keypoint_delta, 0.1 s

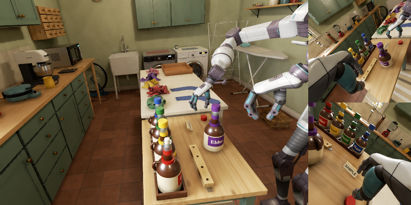R 273 568 1097, -1 100 0, -98 0 -21, 58, tips 22 19 153, 34 97 155, 9 97 155. L 373 347 576, 0 100 0, 89 0 -45, 23, tips 21 -36 153, 34 -79 154, 9 -80 154. Camera 664, -3 42 91, 100 8 0

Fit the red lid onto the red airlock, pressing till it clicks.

R525536526501500501502501499t500500500i500500500m500500500 L500500500504500498496500502t500500499i500500500m500500500
